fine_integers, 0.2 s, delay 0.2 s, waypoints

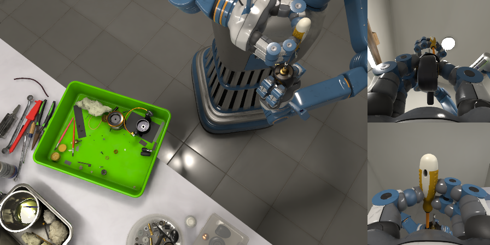R 423 -172 472, 63 77 7, 77 -61 -20, 11, tips 0 -18 107, 15 18 109, -16 15 108. L 432 -144 320, 1 -22 97, -50 84 20, 23, tips 0 23 115, 15 -22 116, -15 -23 117. Camera 687 -402 901, -31 4 -95, 14 99 0
42261,-17165,47189,-16385,-5797,-16044,1118,0,-1760,10661,1518,1755,10894,-1557,1483,10822,43224,-14353,32022,2222,-514,5276,2253,0,2295,11526,1544,-2169,11633,-1490,-2267,11707

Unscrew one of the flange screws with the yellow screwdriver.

42181,-17147,47223,-17292,-4684,-16753,50,0,-786,9955,1483,799,10318,-1614,805,10360,42918,-12997,32305,2309,-1225,13949,786,0,689,10619,409,-879,10844,-530,-911,11003
